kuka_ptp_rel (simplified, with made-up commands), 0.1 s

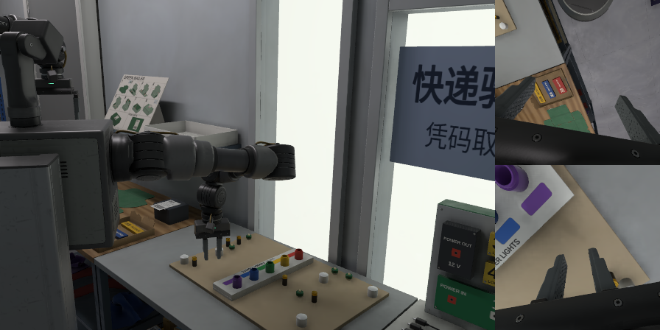R joints 61 75 -83 126 -77 -18 135, 323 -441 91, 0 0 -100, -5 100 0, 31. L joints 159 -5 -137 93 -28 66 -164, 457 27 540, 0 0 -100, 0 100 0, 110. Torso joints 808. Base. Camera -973 -303 737, 95 -19 -25, -19 -98 0

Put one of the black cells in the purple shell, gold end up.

R: PTP_REL {A1 3.94, A2 -3.45, A3 -4.39, A4 -3.06, A5 1.14, A6 0.84, A7 0.13}
L: PTP_REL {A1 -0.09, A2 -0.14, A3 -0.10, A4 -0.31, A5 0.00, A6 0.19, A7 -0.10}
